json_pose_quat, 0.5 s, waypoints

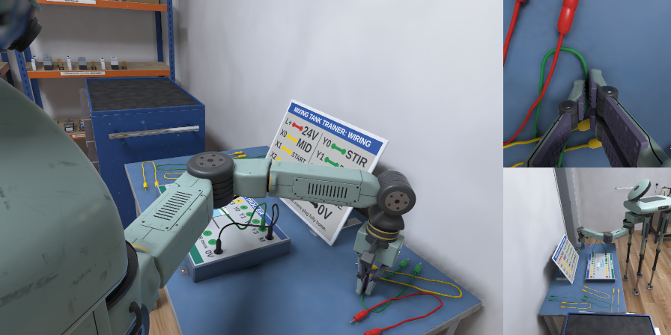R 766 -127 20, 0 0 -100, -10 99 0, 3. Base. Camera 168 -282 560, 68 60 -43, 68 -73 6
{"arm": {"position": [0.766, -0.127, 0.020], "rotation": [0.001, 0.050, -0.999, 0.000], "gripper": 0.003}, "base": [0.000, 0.000, 0.000]}

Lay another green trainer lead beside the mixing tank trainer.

{"arm": {"position": [0.715, -0.059, 0.068], "rotation": [0.002, 0.142, -0.990, 0.001], "gripper": 0.000}}
